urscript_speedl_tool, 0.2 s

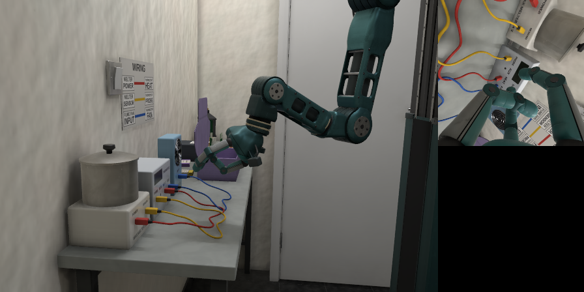R -36 201 853, -82 57 4, -56 -82 15, 34, tips 0 29 107, 20 12 153, -20 12 153. Base. Camera 1130, 0 17 99, 100 -1 0

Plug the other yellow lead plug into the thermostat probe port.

halt
